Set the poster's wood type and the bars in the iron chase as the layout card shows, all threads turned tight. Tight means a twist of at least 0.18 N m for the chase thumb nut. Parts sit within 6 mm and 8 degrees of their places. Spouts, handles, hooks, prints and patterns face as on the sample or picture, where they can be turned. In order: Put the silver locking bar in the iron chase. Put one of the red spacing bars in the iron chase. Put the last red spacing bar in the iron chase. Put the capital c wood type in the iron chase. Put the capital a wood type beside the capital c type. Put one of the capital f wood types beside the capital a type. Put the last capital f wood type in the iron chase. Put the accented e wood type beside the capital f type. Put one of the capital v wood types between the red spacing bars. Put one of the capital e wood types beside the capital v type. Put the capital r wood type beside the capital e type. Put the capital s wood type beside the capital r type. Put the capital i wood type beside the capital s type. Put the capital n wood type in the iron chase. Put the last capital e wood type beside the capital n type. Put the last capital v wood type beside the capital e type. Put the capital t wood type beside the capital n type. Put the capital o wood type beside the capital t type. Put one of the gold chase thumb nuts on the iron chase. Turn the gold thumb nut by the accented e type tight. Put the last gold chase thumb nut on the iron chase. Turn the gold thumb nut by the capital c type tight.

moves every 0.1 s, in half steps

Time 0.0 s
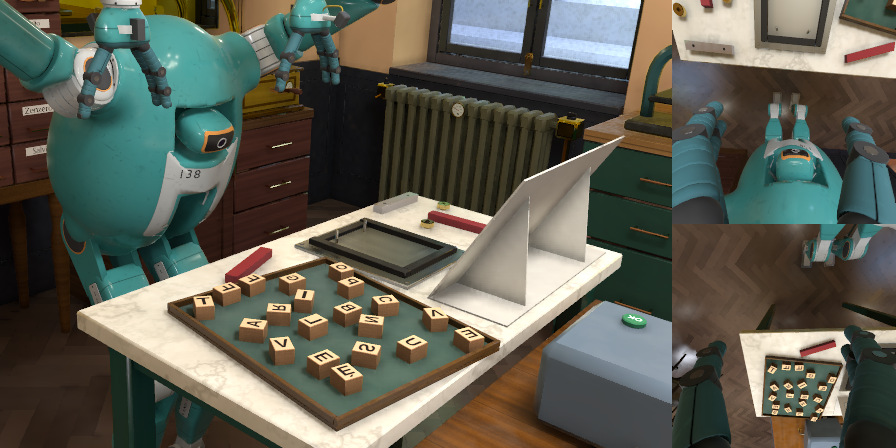C521 R421567543500600500560500580126t500425646i512574647m488574647e347523542 L487564606500600499440499420126t500575645i512426647m488426647e523521672

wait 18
Rt500501500i500499500m500499500 Lt500499500i500501500m500501500
Rt500509500i500491500m500491500 L508506504500494500500t500491500i500509500m500509500
Rt500512500i500488500m500488500 L517512511502484499500t500488500i500512500m500512500
Rt500511499i500489499m500489499 L533528522502470499500t500489500i500511500m500511500
Rt500508499i500490499m500490499 L547544530500458500500t500492500i500511500m500511500
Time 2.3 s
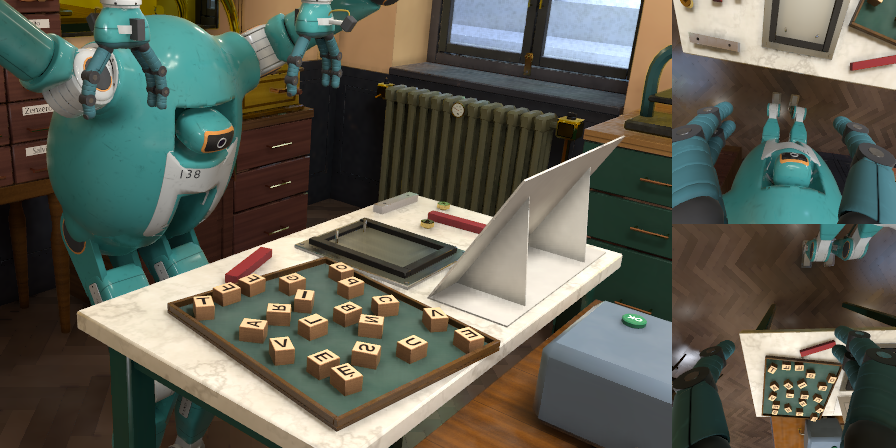C521 R421567543500600500560500580108t500437646i512562647m488562647e347523542 L491567609500600500450500413109t500564646i512438647m488438647e524522675

Rt500506500i500489500m500489500 L563562540500446500500t500493500i500511500m500511500
Rt500506500i500488500m500488500 L573578546500436500500t500494500i500511500m500511500
Rt500506500i500488499m500488499 L577598550500432500500t500494500i500511500m500511500e522538575
Rt500507500i500488495m500488495 L577614551500430500500t500494499i500511496m500511496
Rt500508500i500487489m500487489 L577620551502430499500t500493500i500511492m500511492
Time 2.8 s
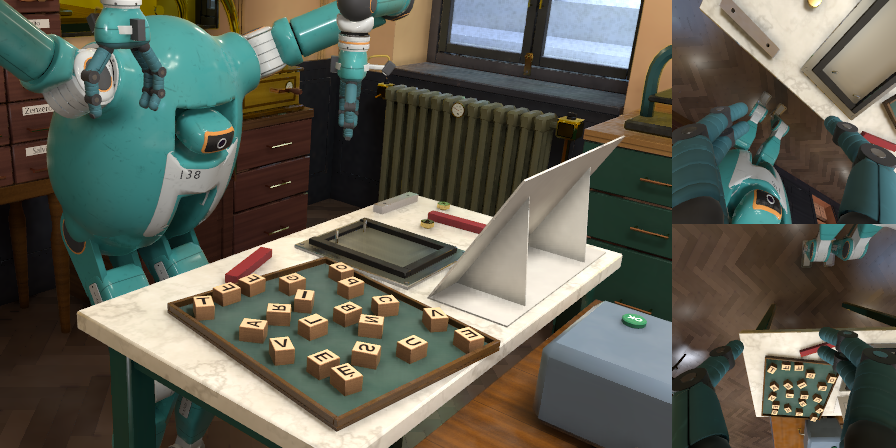C521 R421567543500600500560499580080t500446646i512544645m488544645e347523542 L511590621500600500507500400082t500554646i512455646m488455646e531532693

Rt500509500i500487486m500487486 L577622551502430499500t500492499i500513485m500513485
Rt500509496i500489489m500489489 L577608550499432498500t500491496i500512487m500512487
Rt500509492i500491494m500491494 L577594550499432498500t500491493i500511492m500511492
Rt500509489i500498498m500498498 L566574545499440498500t500491490i500503497m500503497e499524539
Rt500512488i500496500m500496500 L552558535499452498500t500487487i500504499m500504499
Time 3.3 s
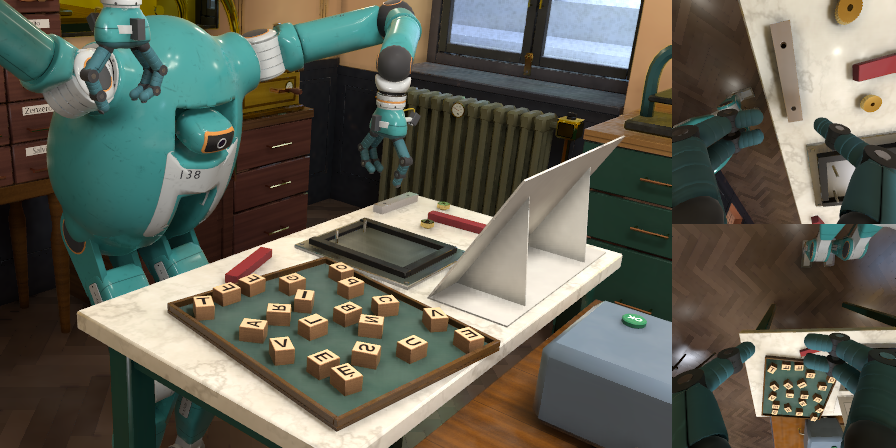C521 R421567543500600500560500580049t500461638i512527631m488527631e347523542 L531618634500600500564500423051t500540639i512472631m488472631e533544707

Rt500510491 L538538523499466498500t500489491
Rt500508495i500498500m500498500 L522524516502480499500t500492495
Rt500499502i500498499m500498499 L511508507502490499500t500497501
Rt500503501i500492497m500492497 L504502501t500497502i500507498m500507498
Rt500501499i500500499m500500499 Lt500500499i500501500m500501500
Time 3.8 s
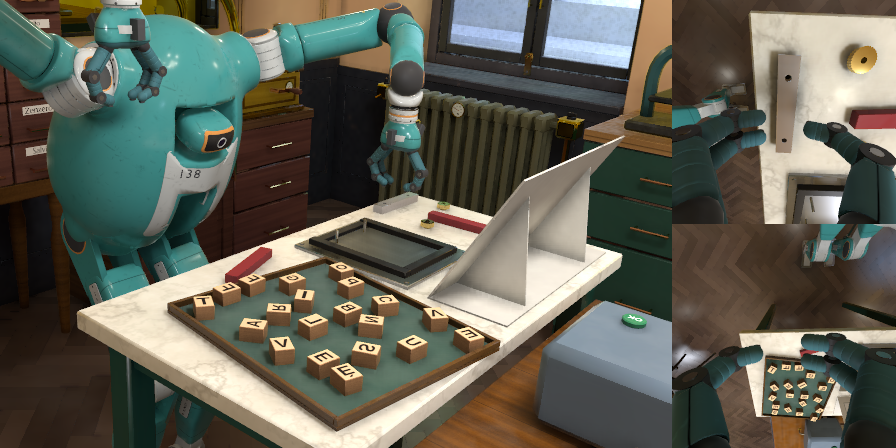C521 R421567543500600500560500580036t500470631i512523630m488523630e347523542 L537624638500600501577500437035t500528631i512476630m488476630e533546710

Rt500504498i500502501m500502501 Lt500498499i500499501m500499501
Rt500502499 L498502501t500499498i500497501m500497501
L501514502
L503528501
L501534502
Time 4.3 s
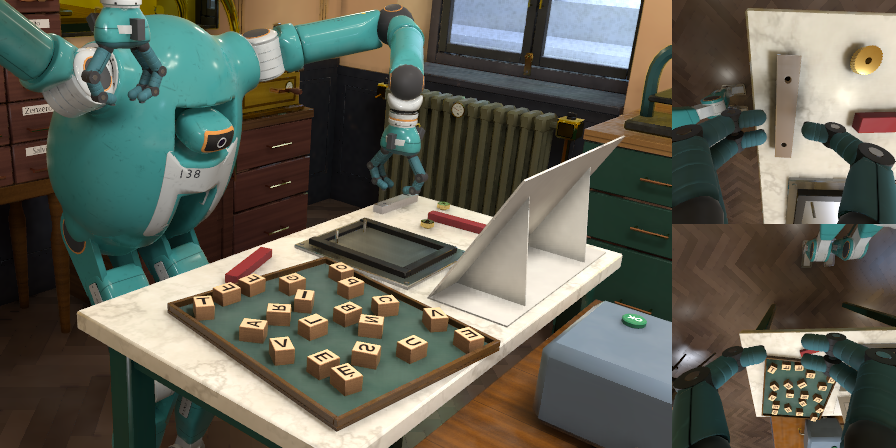C521 R421567543500600500560500580034t500474630i512525631m488525631e347523542 L537626638500600501577500436035t500526629i512475631m488475631e533547709

L501532502
L501524502
L500514500
L500506500
L500502500
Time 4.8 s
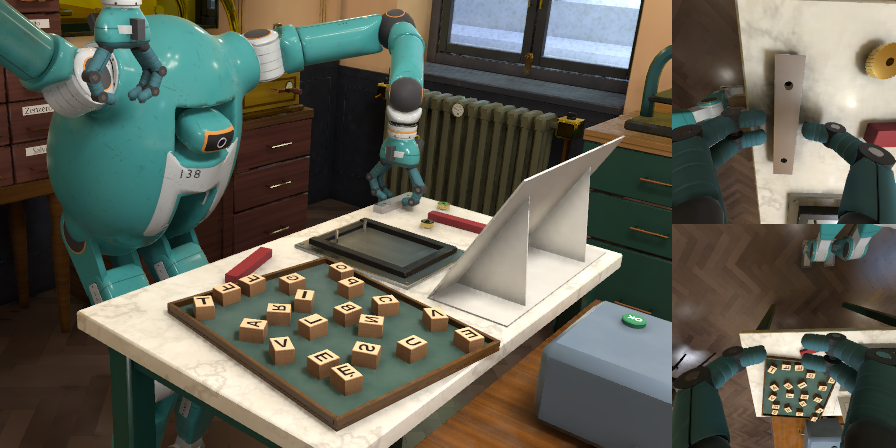C521 R421567543500600500560500580034t500474630i512525631m488525631e347523542 L537632638500600501577500436035t500526629i512475631m488475631e534549709

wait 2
Lt500494500i500505500m500505500
hold
Li500505500m500505500
Li500505500m500505500
Lt500503500i500505500m500505500
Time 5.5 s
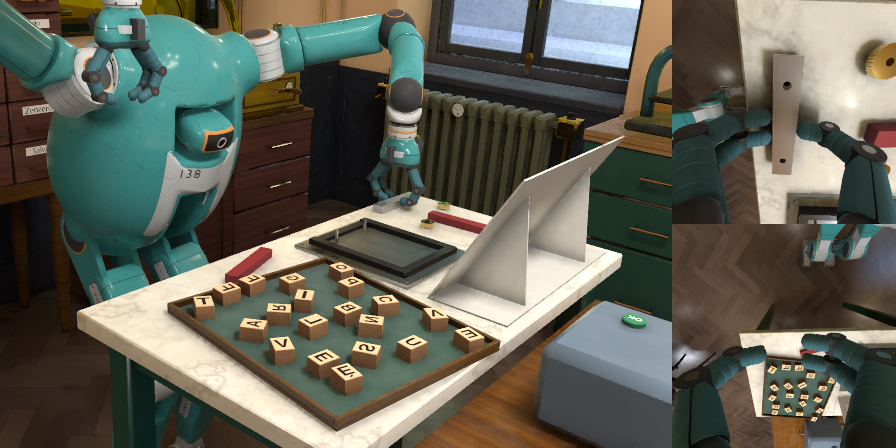C521 R421567543500600500560500580034t500474630i512525631m488525631e347523542 L537633638500600501577500436024t500521629i512480631m488480631e534549709

Lt500504500i500505500m500505500
Li500505500m500505500
Li500505500m500505500
Li500505500m500505500
Lt500495499i500501499m500501499
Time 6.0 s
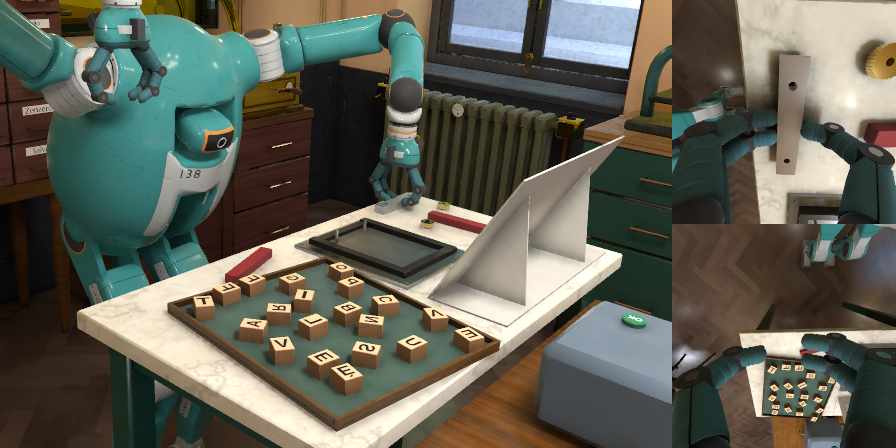C521 R421567543500600500560500580034t500474630i512525631m488525631e347523542 L537632638500600501577500436022t500525629i512487631m488487631e534549709

Lt500490496i500504497m500504497
Lt500485494i500507495m500507495
L500496500t500486493i500510494m500510494
L500488500t500486494i500511495m500511495
L499472498
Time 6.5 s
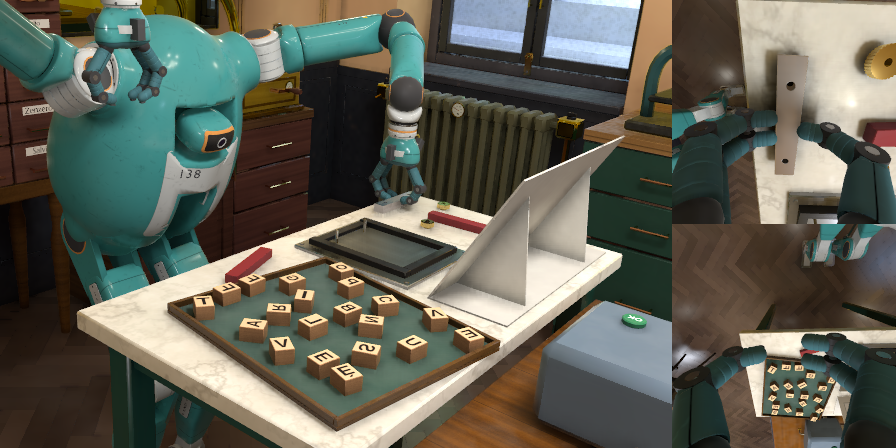C521 R421567543500600500560500580034t500474630i512525631m488525631e347523542 L537632638500600501577500436018t500521629i512486630m488486630e534549709

L499454498
L494448489i500512494m500512494
L488452470e500480481
L477468445e507482453
L466484421500500500500e512490424
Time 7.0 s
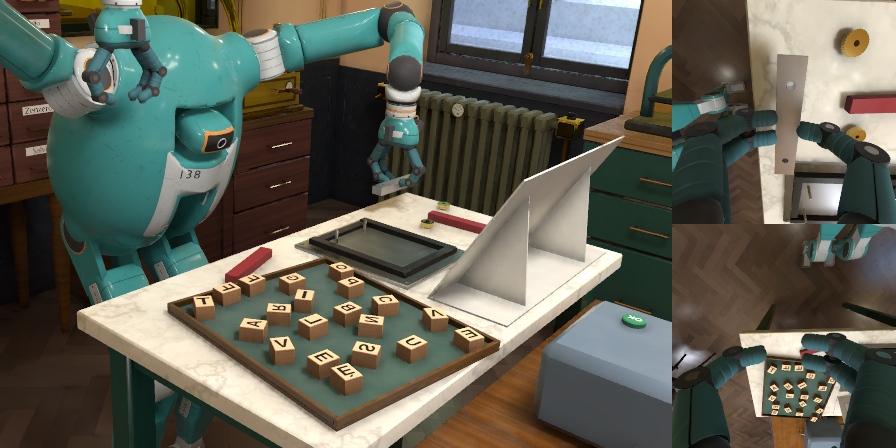C521 R421567543500600500560500580034t500474630i512525631m488525631e347523542 L534620632500600500577500436018t500521629i512486631m488486631e534545705

L456494399e512496401
L449498384500498500500e505500382
L447498379e496504374
L447502377e486506376
L450508388e478510383
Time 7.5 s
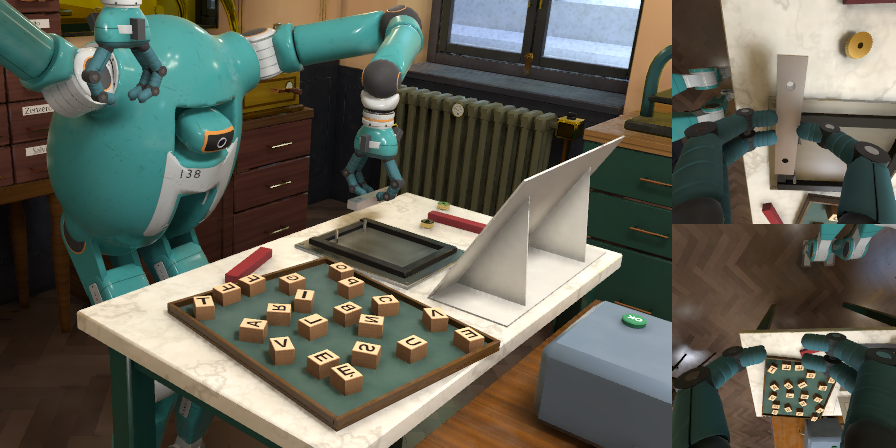C521 R421567543500600500560500580034t500474630i512525631m488525631e347523542 L521620601500600501578501437018t500521629i512486631m488486631e534545673

L458510403497498499500
L468510426
L480510454
L490506476
hold
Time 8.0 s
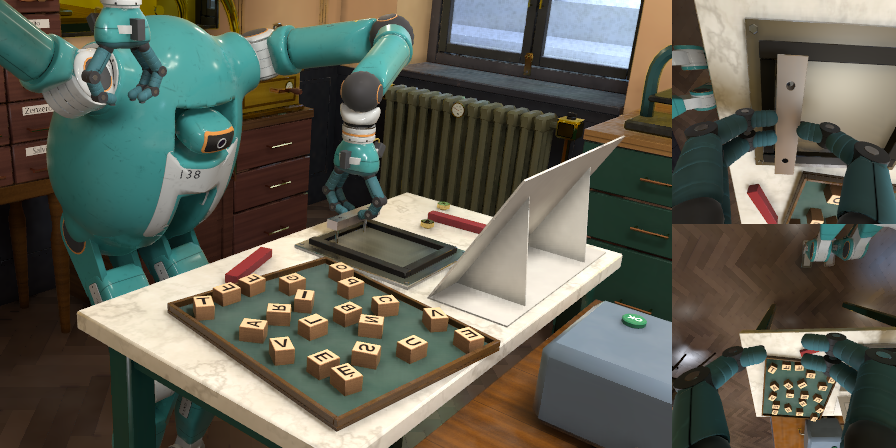C521 R421567543500600500560500580034t500474630i512525631m488525631e347523542 L513623584500600500578500438018t500521629i512486631m488486631e529548655

L499498498
L500498500
hold
L498500501
L496502499
L495506498500498500500
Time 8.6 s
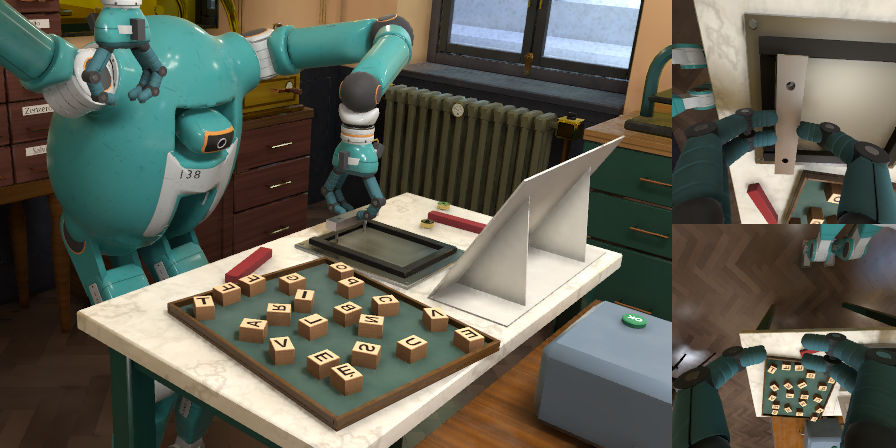C521 R421567543500600500560500580034t500474630i512525631m488525631e347523542 L512623583500600500578500438018t500521629i512486631m488486631e529548655

L497506499
L500506500
L501508502
L501510502
L500510500
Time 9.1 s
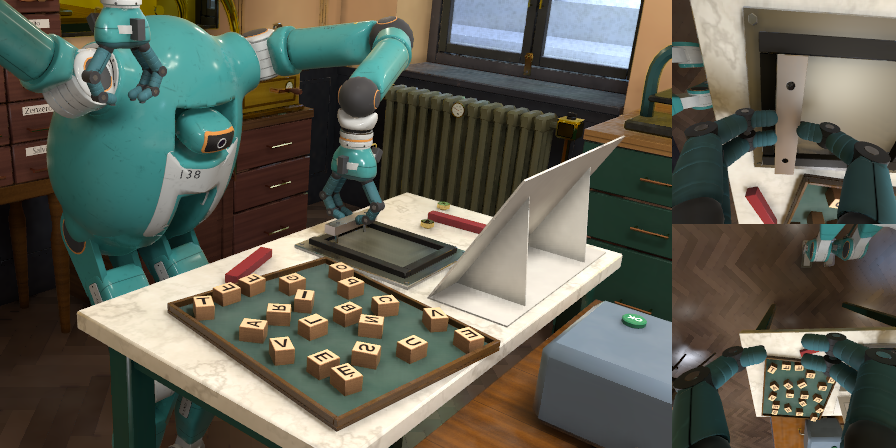C521 R421567543500600500560500580034t500474630i512525631m488525631e347523542 L512625583500600500579500438018t500521629i512486631m488486631e529549655

L500510500
L500510500
L498510501
L500510500
L500510500
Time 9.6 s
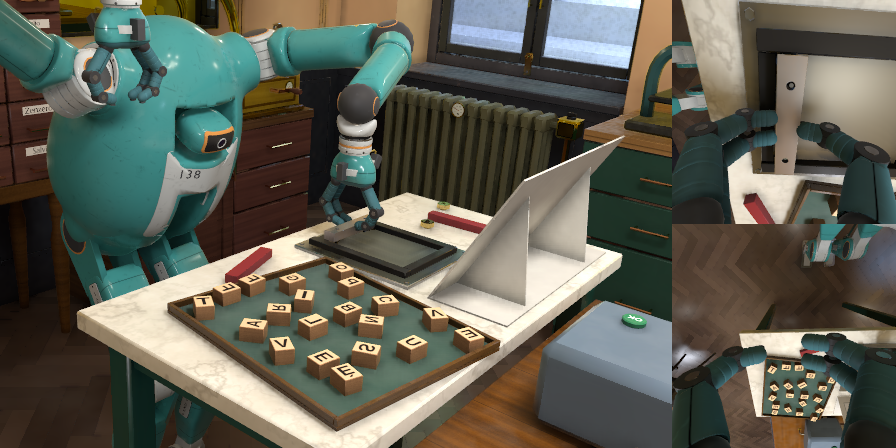C521 R421567543500600500560500580034t500474630i512525631m488525631e347523542 L512628583500600500579500438018t500521629i512486631m488486631e529551654

L500510500
L500512500
L500508500
hold
hold
R500498500t500497500i500503500m500503500 Lt500491495i500508496m500508496
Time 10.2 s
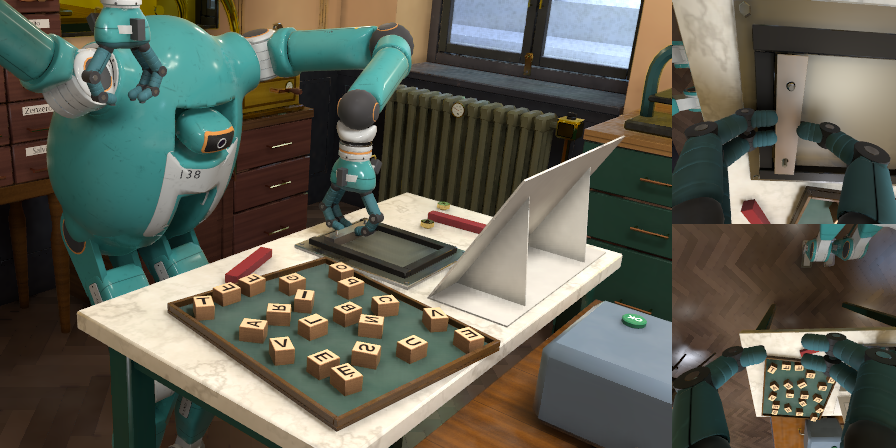C521 R421567543500600500560500580034t500474630i512525631m488525631e347523542 L512631583500600500579500438018t500521629i512486631m488486631e529552654

R500494500 Lt500498499i500502499m500502499
R500492500 L500498500t500501500i500499500m500499500
R500494500 L500496500t500502500i500498500m500498500
R500496500 L500490500t500503500i500497500m500497500
L500482500t500505500i500493500m500493500
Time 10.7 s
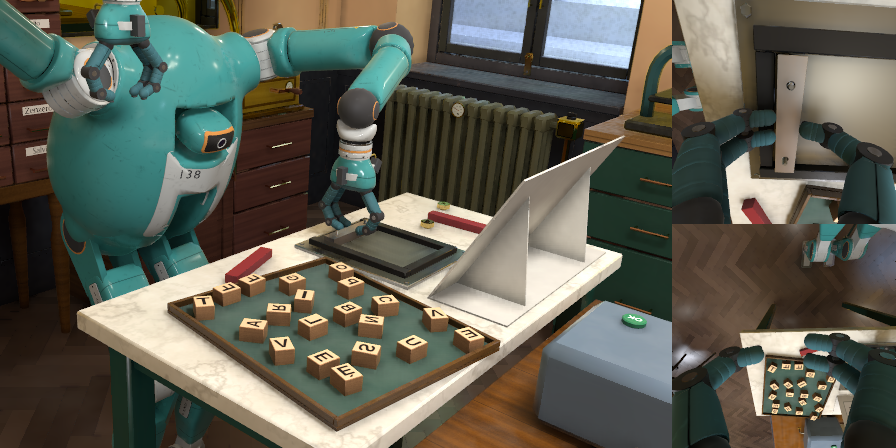C521 R421566543500600500560500580040t500471630i512528631m488528631e347522543 L512630583500600500579500438023t500524630i512484631m488484631e529552654

L500466500t500505500i500490500m500490500
L501450504t500502500
L512442515t500499500
L524446532
L541464556
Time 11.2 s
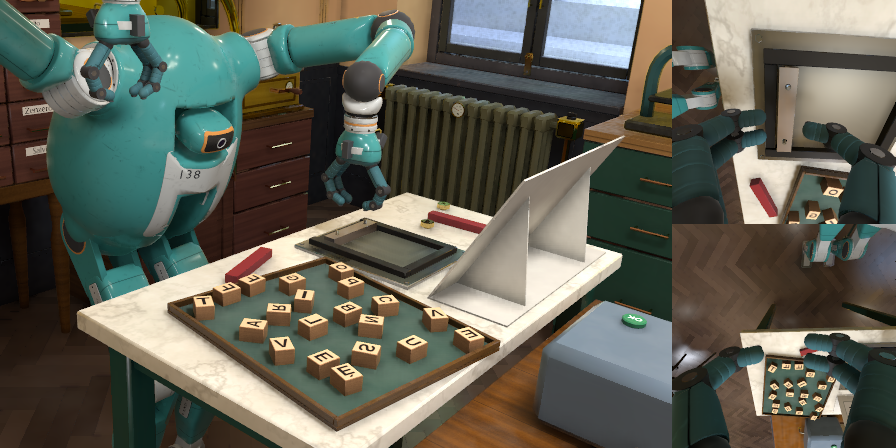C521 R421566543500600500560500580040t500471630i512528631m488528631e347522543 L514617587500600500579500438036t500527630i512474631m488474631e530545659

L558480575e522484581
L573492595e522488600
L581498605
L585502610
L585500610
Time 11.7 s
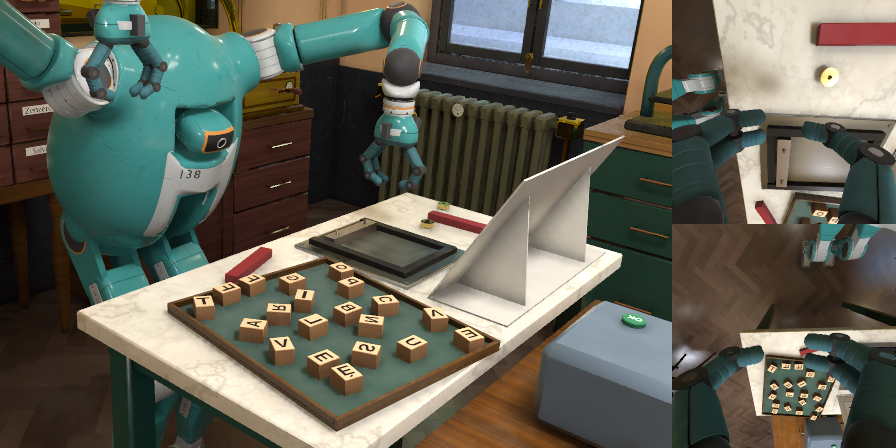C521 R421566543500600500560499580040t500471630i512528631m488528631e347522543 L534614612500600499579499438035t500526630i512474631m488474631e535544687

L582500609
L581500605e489502591
L572500591e487500572
L558498575e486500558
L542500553
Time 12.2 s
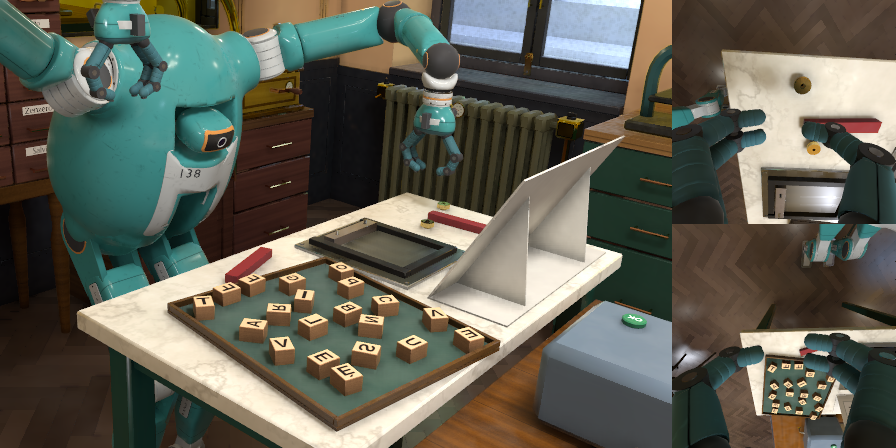C521 R421566543501600500560500580040t500471630i512528631m488528631e347522543 L554614636500600499579499438035t500526630i512474631m488474631e533544710

L524502532
L511498513
L503500503
hold
hold
L500500500501500502500
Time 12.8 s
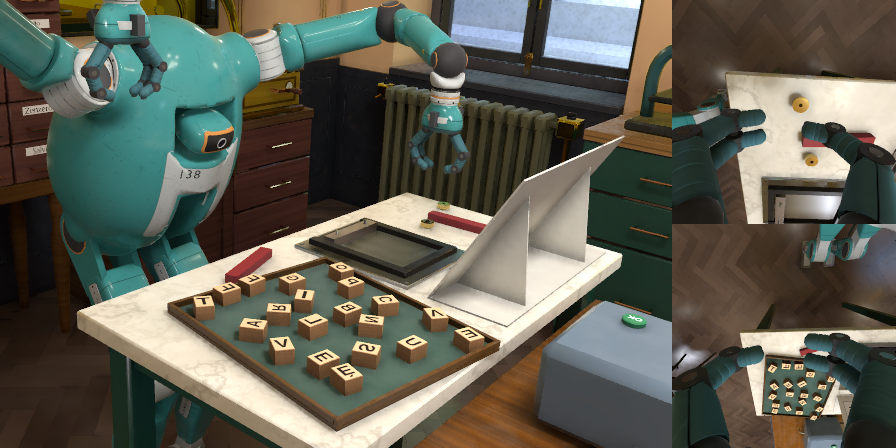C521 R421566543500600500560500580040t500471630i512528631m488528631e347522543 L558614642501600500579499438035t500526630i512474631m488474631e532545712

hold
R499500498
R499500496500502500500
R496502495501504497500
R496502495e490508497
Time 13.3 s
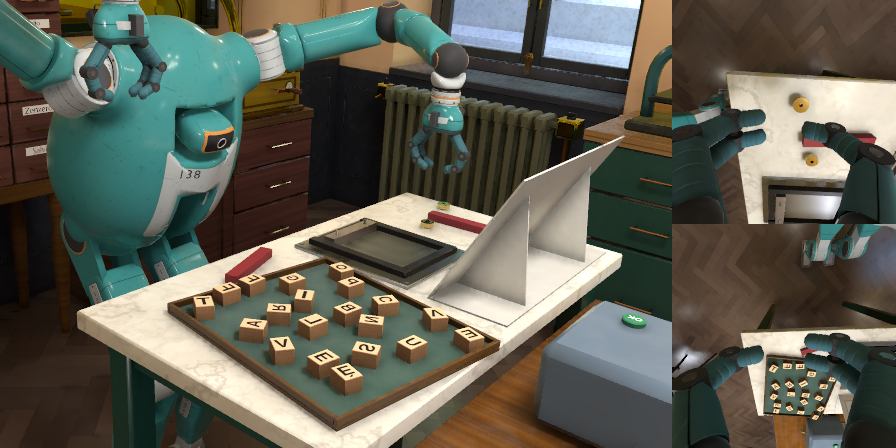C521 R421566543501600500561499579040t500471630i512528631m488528631e346523542 L558614642500600500579500438035t500526630i512474631m488474631e532545712

R497504492503504497500e491506499
R497504491503504497500
R497506491504504494500
R497506491504504494500e489520491
R497506491504506494500e492522490
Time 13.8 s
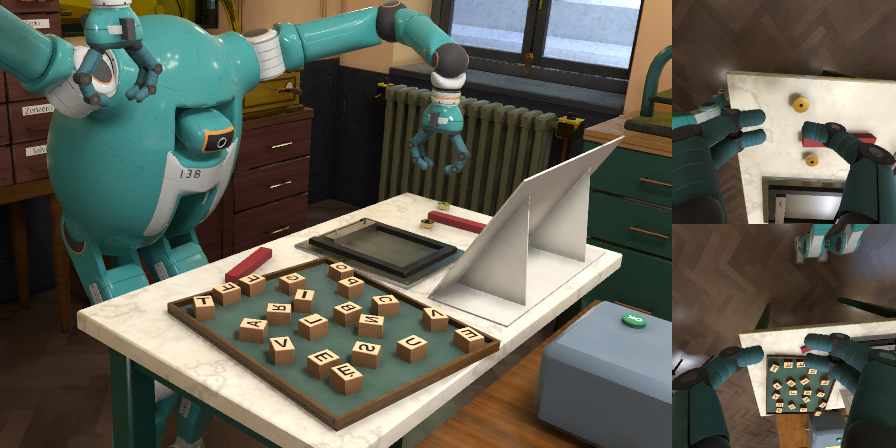C521 R420567540505600504564494577040t500471630i512528631m488528631e344527541 L558614642500600500579500438035t500526630i512474631m488474631e532545712

R499508492505506496500e494524487
R501510491505504496500e495524487
R502510493505502496500e497524484
R504512494507502495500e498526482
R507512495507502495500e502526482
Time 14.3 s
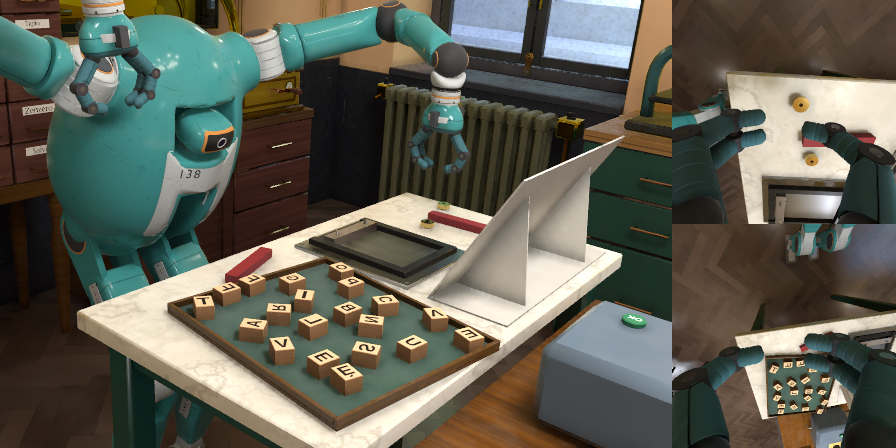C521 R420570538510599509566487574040t500471630i512528631m488528631e342533537 L558614642500600500579500438035t500526630i512474631m488474631e532545712

R509514497505500496500e504526482
R513512500505500496500e508524480
R514512504506498498500e512518481
R516512503e516516480
R518510504502498499500e519514481
